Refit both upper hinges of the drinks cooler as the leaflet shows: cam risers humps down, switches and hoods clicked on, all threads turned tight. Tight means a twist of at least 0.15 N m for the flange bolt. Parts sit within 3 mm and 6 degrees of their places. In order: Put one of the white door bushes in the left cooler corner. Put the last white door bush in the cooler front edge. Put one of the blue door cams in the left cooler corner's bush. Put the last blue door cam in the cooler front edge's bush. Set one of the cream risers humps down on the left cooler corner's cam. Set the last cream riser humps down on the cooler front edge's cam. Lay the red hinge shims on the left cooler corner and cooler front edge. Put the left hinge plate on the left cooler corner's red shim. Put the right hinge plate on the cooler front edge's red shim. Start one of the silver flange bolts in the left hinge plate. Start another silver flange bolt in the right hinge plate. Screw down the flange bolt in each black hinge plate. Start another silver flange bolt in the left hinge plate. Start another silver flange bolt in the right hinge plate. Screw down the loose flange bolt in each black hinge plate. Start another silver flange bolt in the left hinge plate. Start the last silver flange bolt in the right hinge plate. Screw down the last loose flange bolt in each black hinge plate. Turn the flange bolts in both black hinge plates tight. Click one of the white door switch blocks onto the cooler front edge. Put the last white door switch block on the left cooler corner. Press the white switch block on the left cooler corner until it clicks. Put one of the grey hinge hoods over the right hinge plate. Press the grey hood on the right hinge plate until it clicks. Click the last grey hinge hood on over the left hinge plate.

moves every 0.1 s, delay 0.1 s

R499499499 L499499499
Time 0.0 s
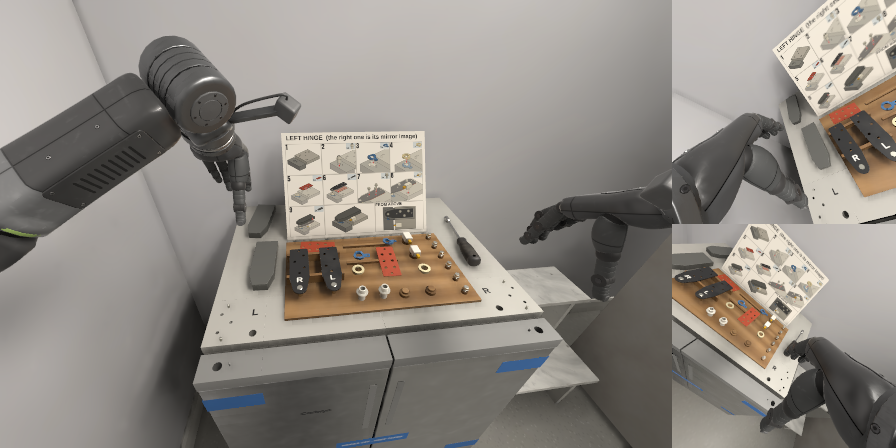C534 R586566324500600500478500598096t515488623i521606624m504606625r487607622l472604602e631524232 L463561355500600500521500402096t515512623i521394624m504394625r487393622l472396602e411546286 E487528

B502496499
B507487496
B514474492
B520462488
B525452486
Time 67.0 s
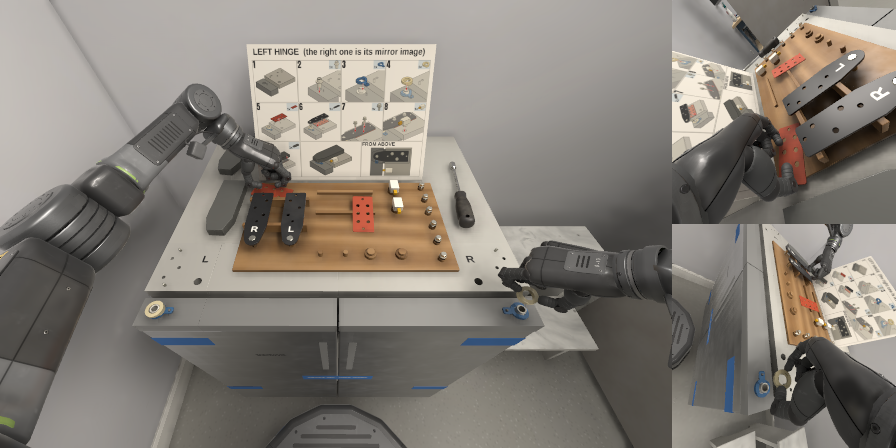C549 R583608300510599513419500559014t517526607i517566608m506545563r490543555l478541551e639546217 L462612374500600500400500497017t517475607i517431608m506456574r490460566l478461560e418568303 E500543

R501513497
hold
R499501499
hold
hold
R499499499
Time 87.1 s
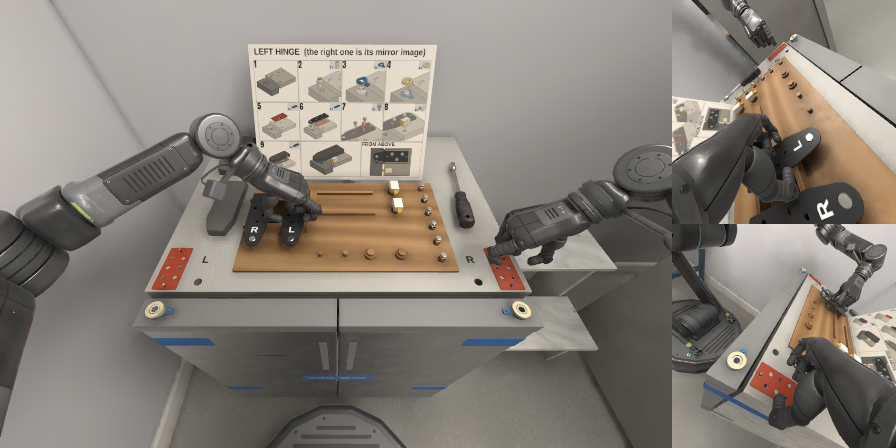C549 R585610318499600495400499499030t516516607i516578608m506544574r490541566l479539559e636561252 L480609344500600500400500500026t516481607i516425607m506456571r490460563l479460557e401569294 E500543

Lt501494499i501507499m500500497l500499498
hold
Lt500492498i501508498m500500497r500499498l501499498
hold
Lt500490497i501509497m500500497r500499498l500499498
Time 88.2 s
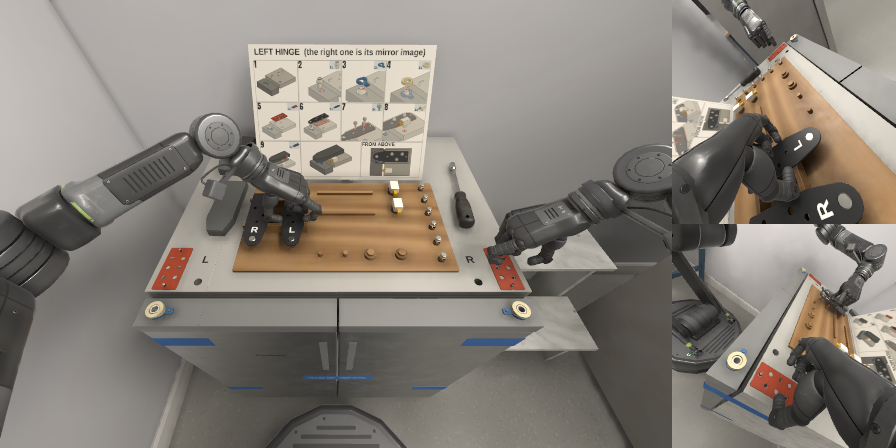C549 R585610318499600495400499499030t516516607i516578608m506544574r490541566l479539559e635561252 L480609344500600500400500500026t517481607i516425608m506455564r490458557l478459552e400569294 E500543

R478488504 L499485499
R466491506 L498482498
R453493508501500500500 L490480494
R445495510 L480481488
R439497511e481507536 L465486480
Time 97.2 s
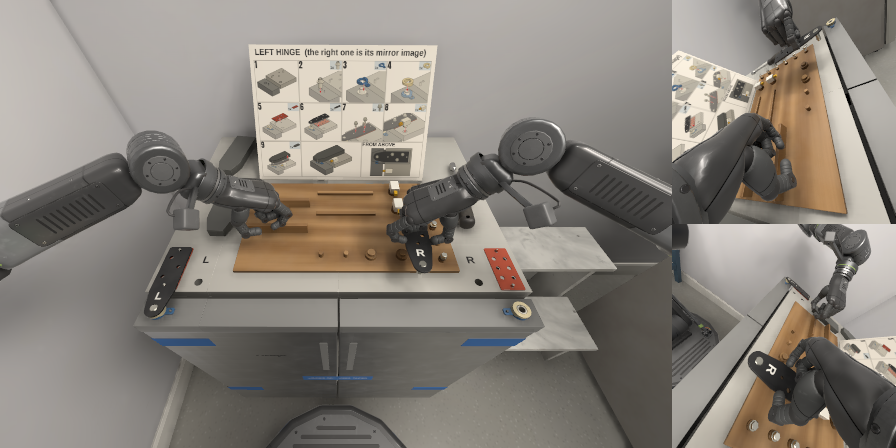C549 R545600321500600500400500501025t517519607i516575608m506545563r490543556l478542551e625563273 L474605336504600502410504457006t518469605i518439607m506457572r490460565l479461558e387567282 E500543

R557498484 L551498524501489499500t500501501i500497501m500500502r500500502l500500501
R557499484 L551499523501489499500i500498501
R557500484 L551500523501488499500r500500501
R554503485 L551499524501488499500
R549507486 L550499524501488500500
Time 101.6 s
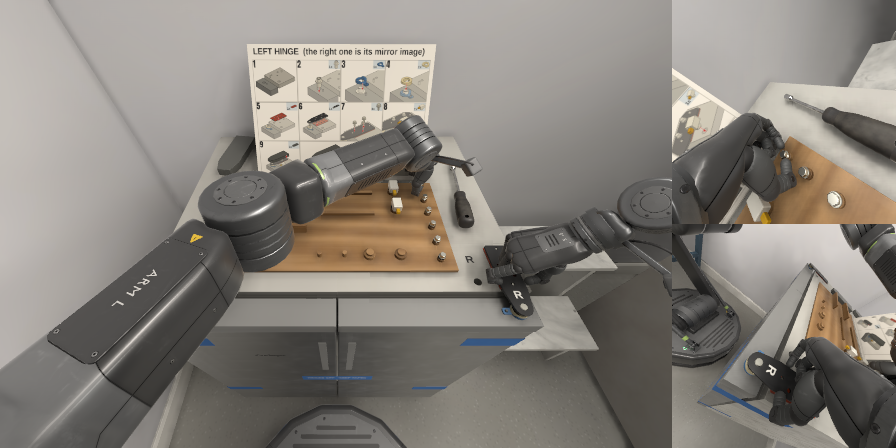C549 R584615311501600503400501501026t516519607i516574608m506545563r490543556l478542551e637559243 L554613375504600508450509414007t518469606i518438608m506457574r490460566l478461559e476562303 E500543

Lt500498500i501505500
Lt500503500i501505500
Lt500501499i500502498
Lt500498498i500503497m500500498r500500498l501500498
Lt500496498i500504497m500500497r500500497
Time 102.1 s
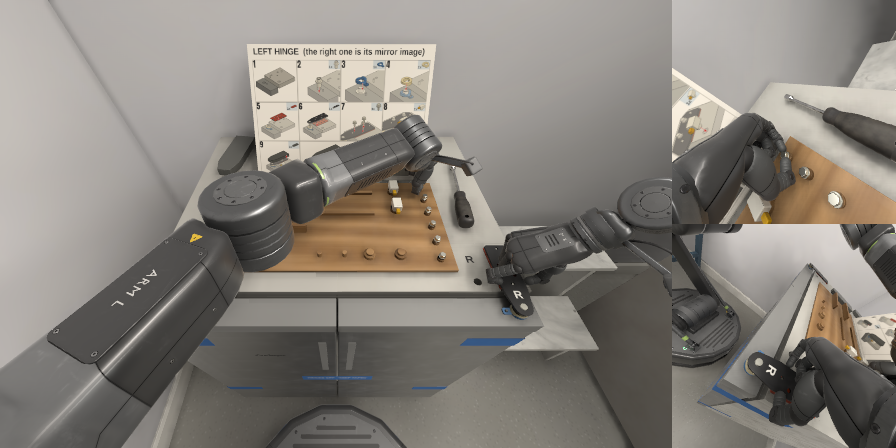C549 R584615311501600503400501501026t516519607i516574608m506545563r490543556l478542551e637559243 L554613375504600508450509414002t518467606i519444608m506457574r490460566l478461559e476562303 E500543

Lm500500497l501500497
Lt500497499m500500497r500500497
Li501505498r500499498l500499498
Lm500500498r500499498
hold
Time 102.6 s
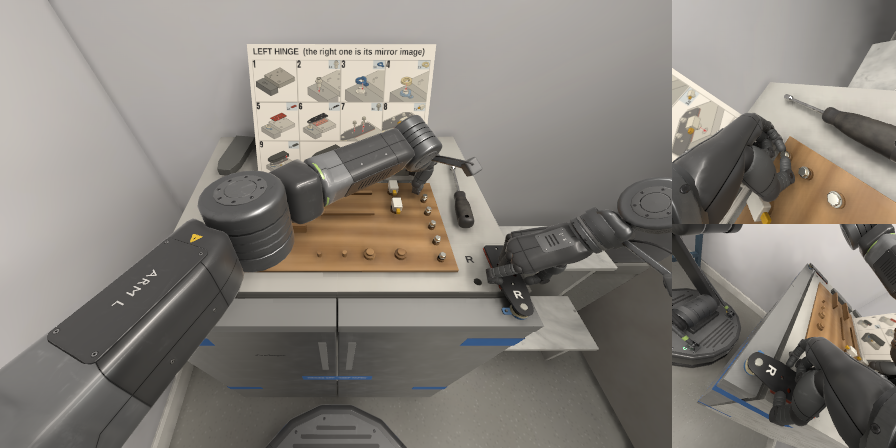C549 R584615311501600503400501501026t516519607i516574608m506545563r490543556l478542551e637559243 L554613375504600508450509414001t518466606i519443608m506456570r490459562l479460556e476562303 E500543

R499499499500500499500 L498498499
R499501499 L498494499
R499503499t499507498i501493498 L498489499
Rt500502499i500498499 L499484498
Rt500499500i500501500 L497481497500498499500
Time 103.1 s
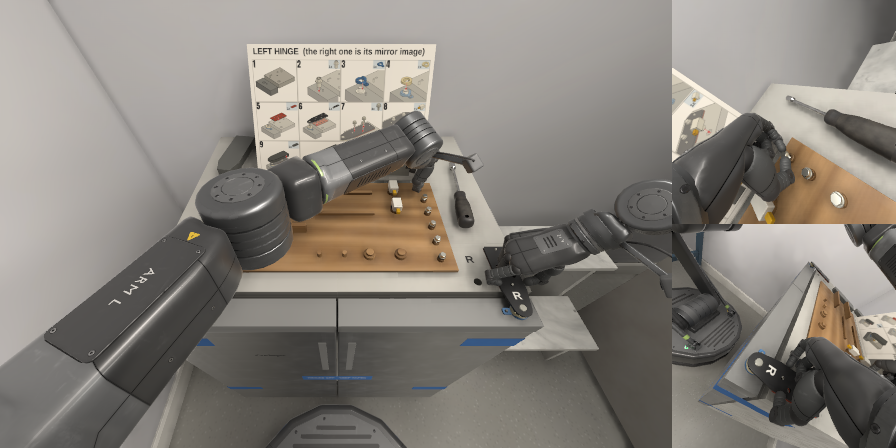C549 R584617311502600503400502501026t516519607i516574608m506545563r490543556l478542551e637559243 L554610375504600508450509414001t517466606i519443608m506457569r490459561l479460555e475561304 E500543

Rt499499500i500502500 L488480494500494499500
R499497499t499498501i500503500 L475482489500489500500
R498491500t500498501 L460487483500484500500e457488513
R497484500t501504499i500496500m500499511r500497510l501497509 L450494478500481500500e451490511
R493476502500499501500t502510499i501490500 L443498475500479500500e451493508
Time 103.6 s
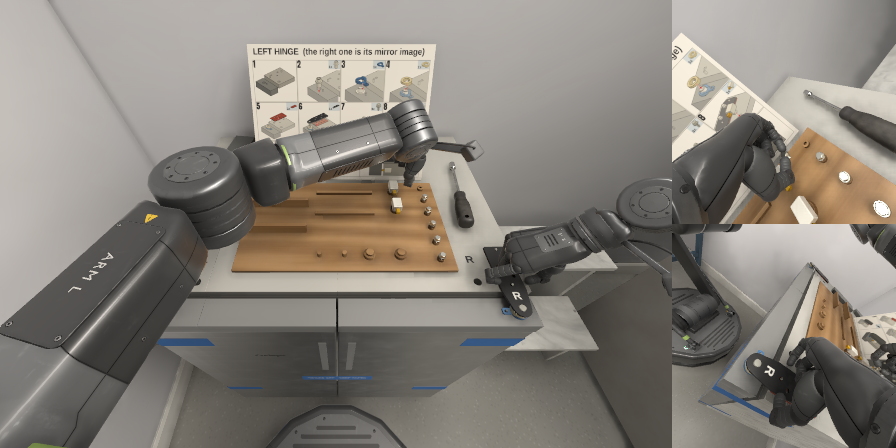C549 R584615311501600503400501501029t515517608i516577608m506545563r490543556l478542551e637559243 L543603370503600509466509406001t517466606i519443608m506457569r490459561l479460555e463557308 E500543

R485472505499499503500t502513499i501488500 L443499474499479500500e455496504
R470478513499500504500t500502499i500500499m500500503 L444499475499480501500e459497501
R456486519498500504500t500501498i500499498m500500499r500500499l500501499e489509535 L444500476499479501500e462498499
R448495522498500504500t500496500i501496500m500500501r500500501l500501500 L444500476499479501500e464499497
R450498521499500504500t500501500i500496501 L444499476499479500500e464499495
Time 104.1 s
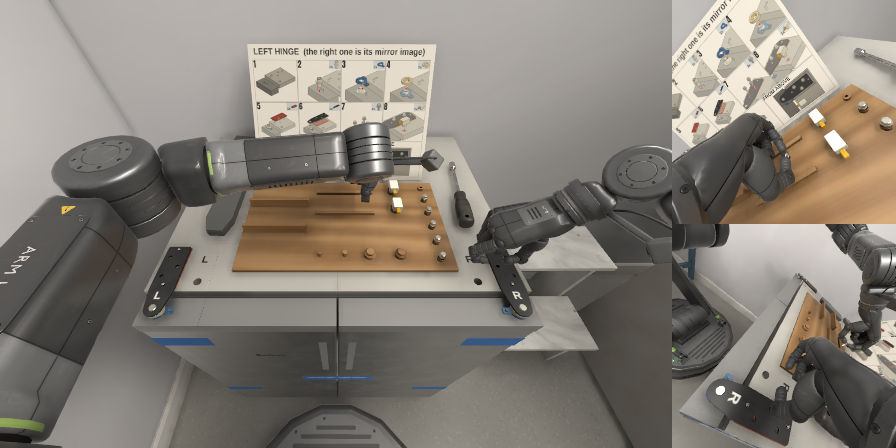C549 R570605317496600501400496500016t517526606i517569607m506544573r490540565l479539559e635561251 L515603359500600510501510400001t517466606i519443608m506457569r490459561l479460555e439554310 E500543

R459502516499500504500t500503501i500496501m500500501r500500501l500500501 L444499475499480501500e466500494
R469503511 L444498475499479501500e466500492
R481507506t500504500 L445499475499479501500e467501491
R490508503t500501499i500498499 L444499475499479500500e467501489
R496506501t501504498i501494498m500500497r500500498l500500498 L445500475499480501500e467494488
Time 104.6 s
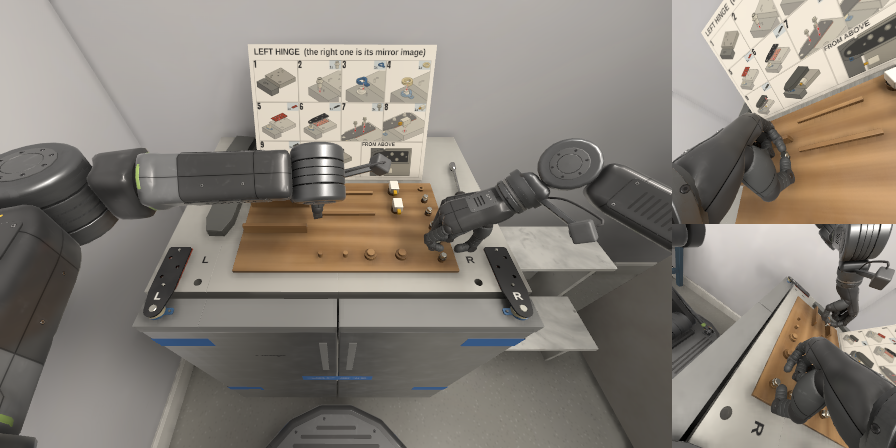C549 R554608324492600499400492500009t517529606i518564608m506544574r490540566l478539560e628566266 L485603346497600509539509408001t517466606i519443608m506457569r490459561l479460555e418555305 E500543

Rt500499500i500499500m499500500r500501500l501500500 L445499476499480501500e468480486
Rt501503499i501497499m500500499r500500499l501500499 L444499476499479501500e469470484
Rt500500501i499503501m500500502r500500501l500500501 L444499476499479500500e470466481
L443500475499479500500e470467478
L444500476499479500500e472467476
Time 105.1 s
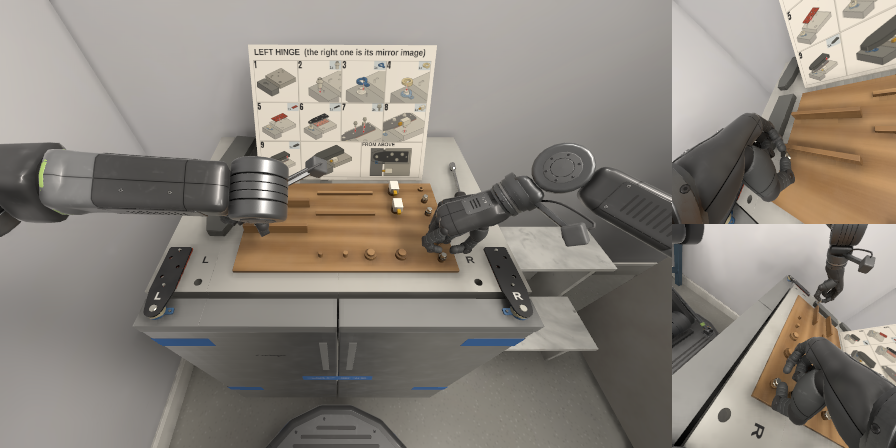C549 R554609324492600500400492500007t518531606i518563607m506543574r490540566l479539559e628566267 L457603334494600507568509428001t517466606i519443608m506457569r490459561l479460555e402542296 E500543

L444500476499479501500e472477475
L445500476499479501500e469490473
L447502477499480500500
L450506479500481500500
L461513483500484501500
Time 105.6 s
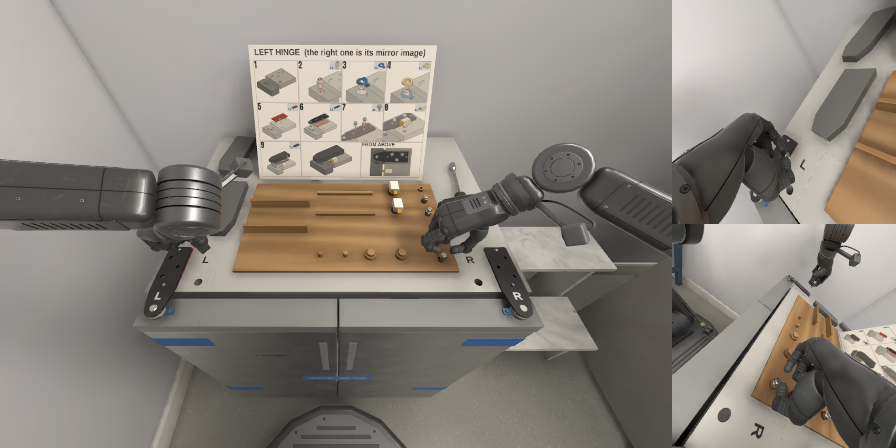C549 R554609324492600500400492500008t517531606i518564608m506543574r490540566l478539560e629566267 L431604323493600504589508455001t517466606i519443608m506457569r490459561l479460555e386538282 E500543

L475517488500488501500
L488517494
L496514497499498500500
L500507499
hold
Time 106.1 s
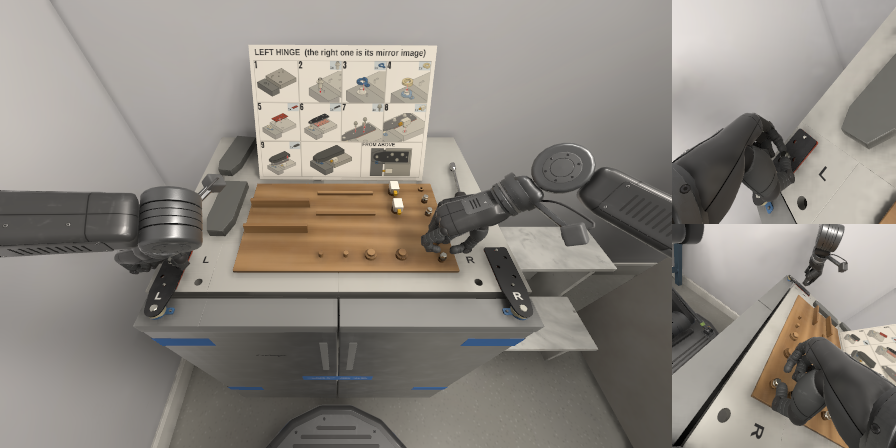C549 R554609324492600500400492500008t517531606i518564608m506543574r490540566l478539560e628566267 L424612320492600502593509465001t517466606i519443608m506457569r490459561l479460555e383543279 E500543

hold
L500499500
hold
R500500499500500501500
R500502499 L500500499502500497500
R501503499 L500500500503499495500
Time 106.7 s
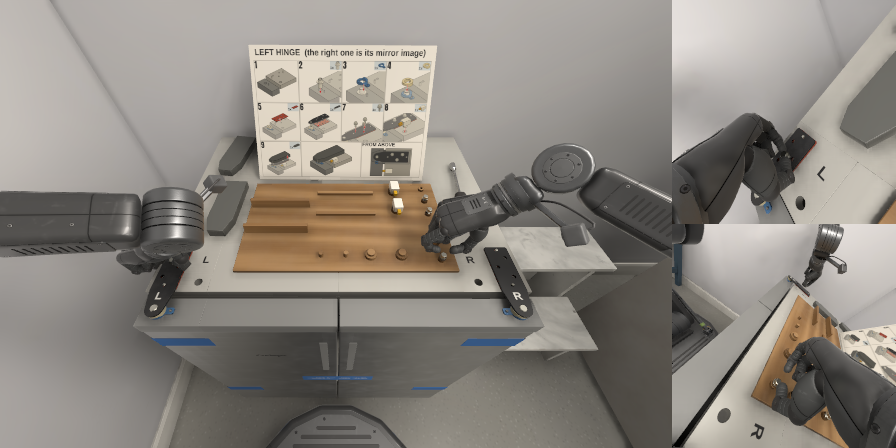C549 R554609324491600500400491500008t517531606i518564608m506543574r490540566l478539560e629566267 L424612320492600503593508465001t517466606i519443608m506457569r490459561l479460555e384543280 E500543

R501504499500501500500 L500501500503499495500
R500504499 L500502500502500496500
R500504499 L500504499e499499498
R500503500 L500505499
R500503500 L501505499
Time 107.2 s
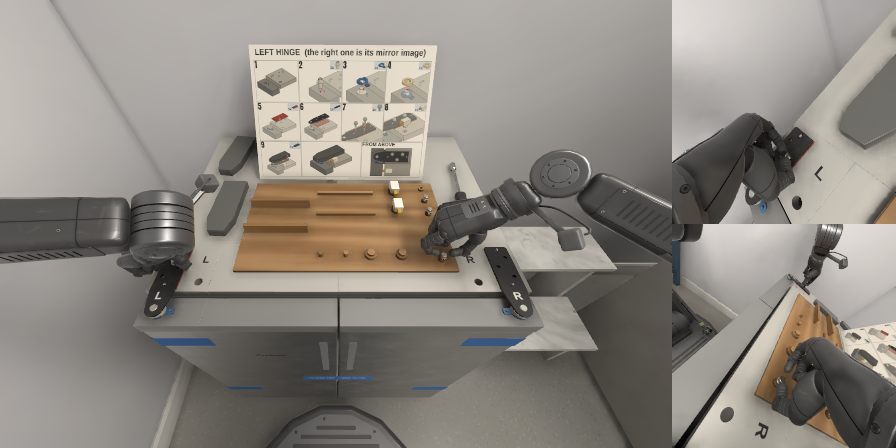C549 R554612324491600500400491501008t517531606i518564608m506543574r490540566l478539560e629567266 L424613320499600506594503466001t517466606i519443608m506457569r490459561l479460555e381543277 E500543

R500503499 L500505499
R499502499
hold
R500499499
Rt500502500i500498500
Rt500505500i501495500
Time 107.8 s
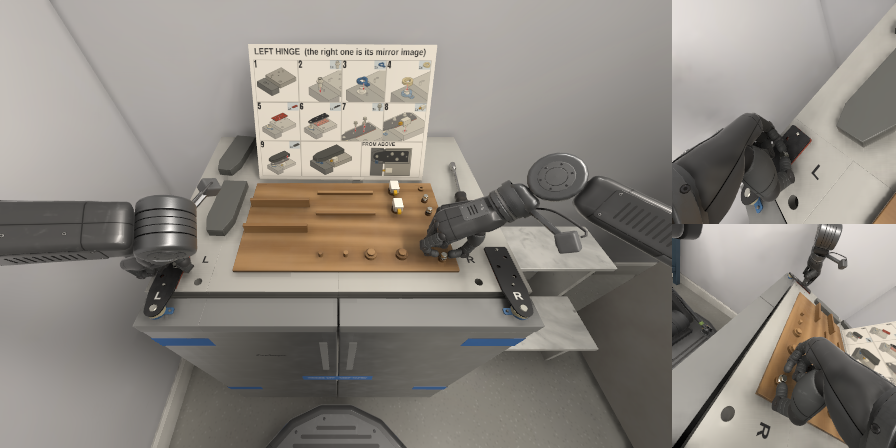C549 R554613324491600500400491501008t517531606i518564608m506543574r490540566l478539560e629568266 L425615320499600506594503466001t517466606i519444608m506457569r490459561l479460555e382544277 E500543

hold
Ri501495500
Ri500495500
Rt500496500i500495500
Rt500500498i500498498m500500499
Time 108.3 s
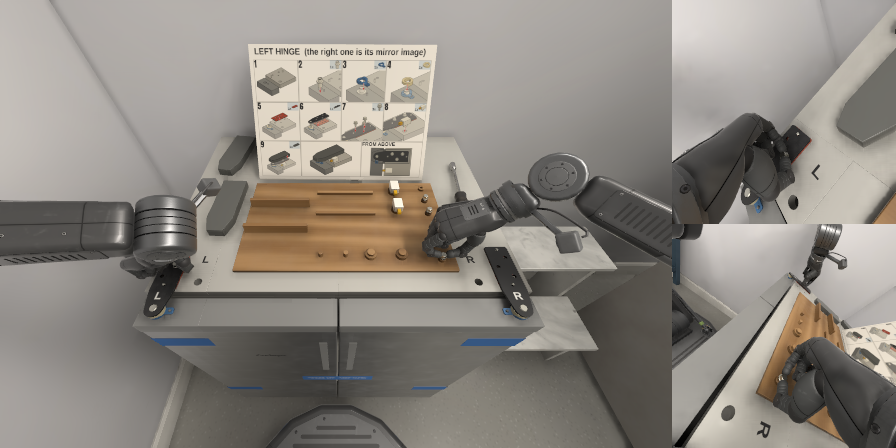C549 R554613324491600500400491501001t517534607i518557608m506543574r490540566l478539560e629568266 L425615320499600506594503466001t517466606i519444608m506457569r490459561l479460555e382544277 E500543

Rt501503497i501497497m500500497r500500497l501500498
Rt501506498i501495497
Rt501506498m500500497r500500497l501500497
Ri501493497m500500497r500500497
Rt500507497i501492496m500500497r500500497l500500498
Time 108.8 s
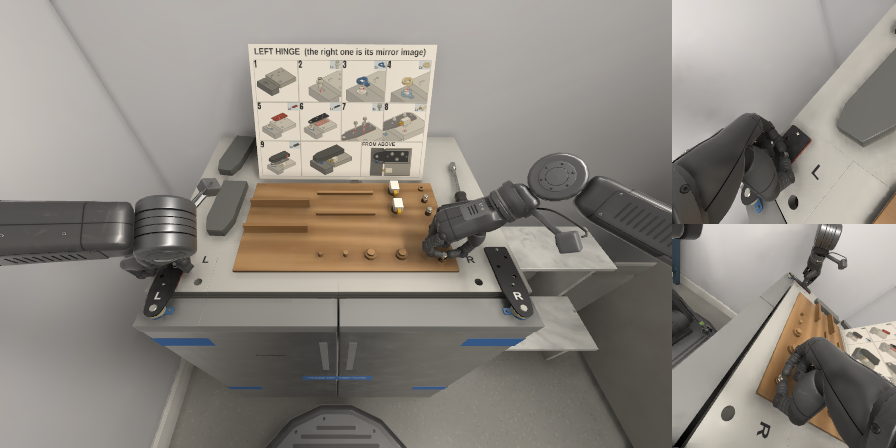C549 R554613324491600500400491501001t518534606i518557608m506544571r490540563l479540557e629568266 L425615320499600506594503466001t517466606i519444608m506457569r490459561l479460555e382544277 E500543

Rt501508496m500500497r500500497l500500498
Rt501509496i502491495m500500497r500500497l500500498
R499498499
R499493499t501510495i502490494m500500497r500501498l500501498
R499488499
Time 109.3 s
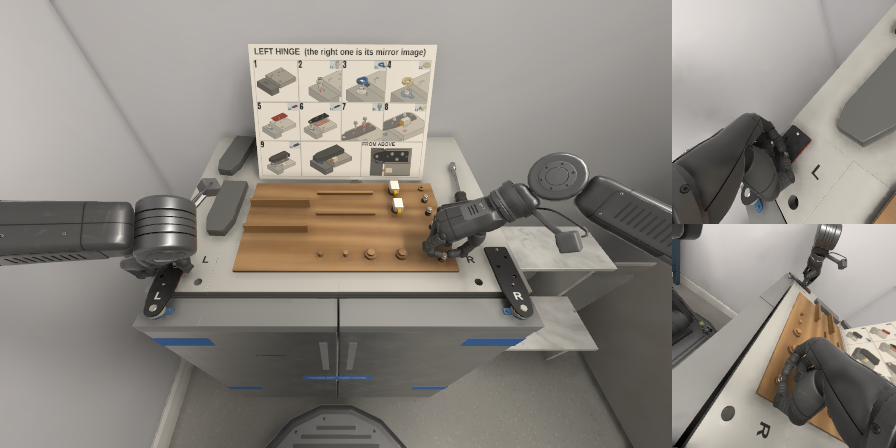C549 R554612324491600500400491501001t518534606i519557608m506544566r491540559l479540554e629568266 L424615320499600506594503466001t517466606i519444608m506457569r490459561l479460555e382544277 E500543

R500484499
R502484498500494500500m500501498r499501498l500501498
R506484498500483500500
R511486497500473500500
R517490497500469500500m500501499r500501499
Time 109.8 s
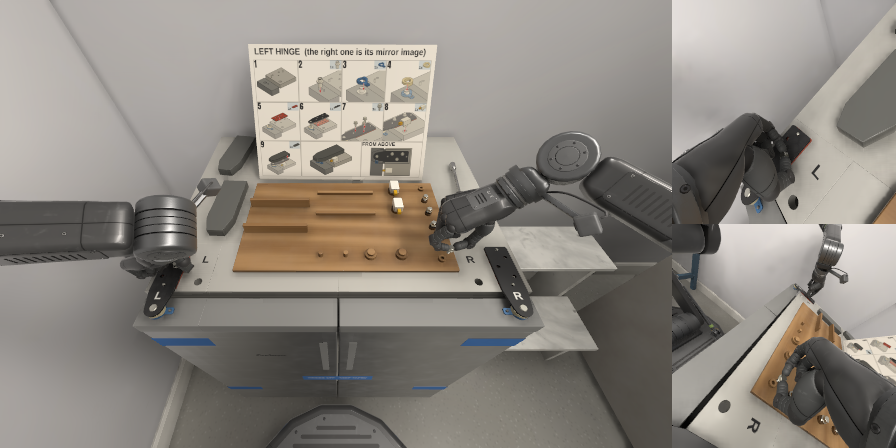C549 R556605324491600499401491486002t518534606i518557608m506545563r490541557l478541552e628566268 L425615320499600506594503466001t518466606i519444608m506457569r490459561l479460555e382544277 E500543

R520495496500467500500
R521497495500467500500e488498518
R521498495500467500500e488496517
R521499495500468499500
R521500495500468499500e488495516
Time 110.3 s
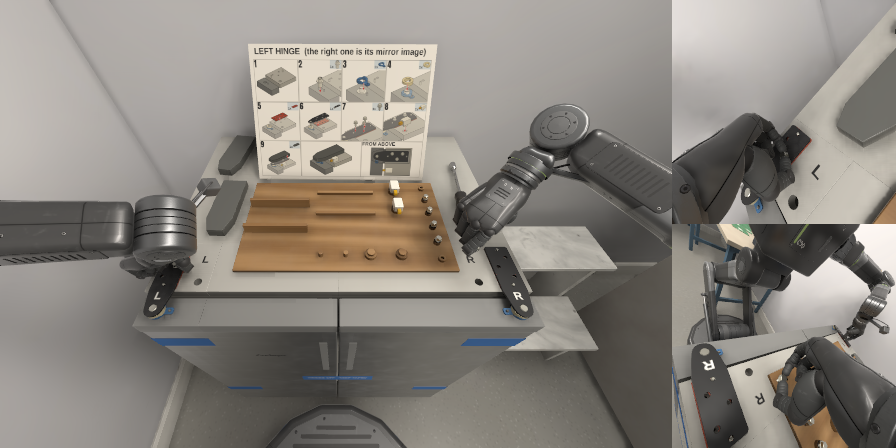C549 R566604322492600494424490435002t518534606i518557608m506545563r490542556l478541551e622566276 L425615320499600506594503466001t518466606i519444608m506457569r490459561l479460555e382544277 E500543

R521501495500467499500e491487514
R521501496500467499500e493479512
R521503496500467499500e494471511
R519506495500468500500e494468509
R516510496500469500500e493473508
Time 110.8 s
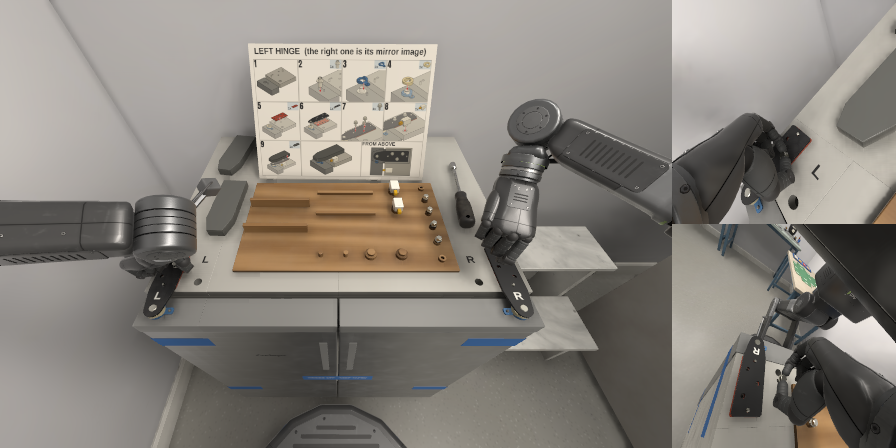C549 R577605320497600491471491405002t518534606i518557608m506545563r490542556l478541551e618558282 L425615320499600506594503466001t518466606i519444608m506457569r490459561l479460555e382544277 E500543

R511513497500475500500e492483508
R505514497500486500500e495493505
R501511498e497498503
hold
hold
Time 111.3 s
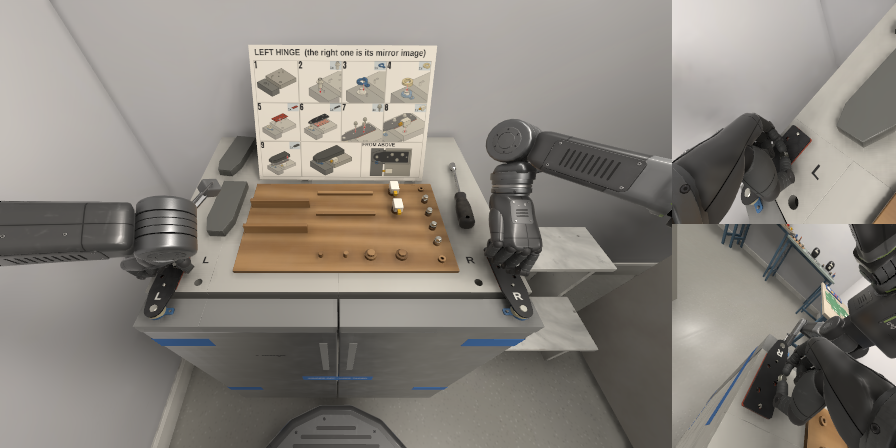C549 R581612319499600491500491400002t518534606i518557608m506545563r490542556l478541551e616551285 L425615320499600506594503466001t518466606i519444608m506457569r490459561l479460555e382544277 E500543

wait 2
R500500499503500499500
R499500499506500499500
R499501499506500500500
R499502499504500500500
R500504499502500500500
